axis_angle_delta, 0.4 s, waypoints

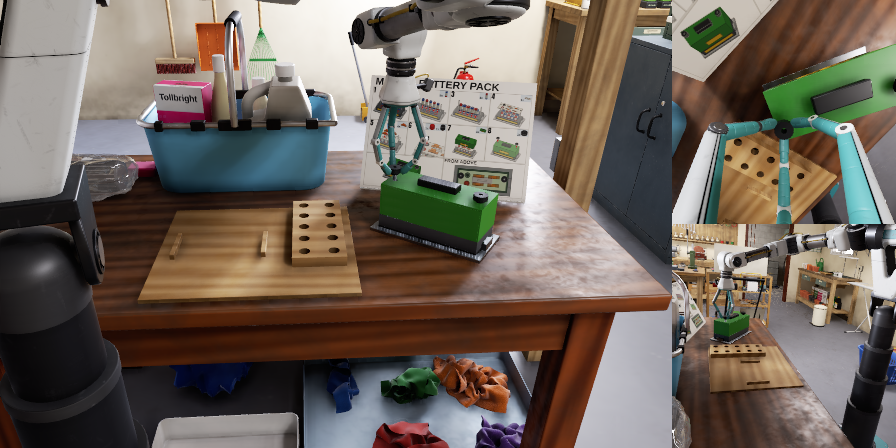R 478 -619 145, 0 0 -100, -98 20 0, 24, tips 0 -18 199, 16 9 199, -16 9 199. Base. Camera -524 -159 596, 84 -27 -47, -31 -95 0

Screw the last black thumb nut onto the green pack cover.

position: 0.0 0.0 -1.0; gripper: 0.9; thumb: 0.0 1.1 -0.3; index: -1.7 -0.9 -0.6; middle: 1.7 -1.0 -0.6
base: 0.0 0.0 0.0
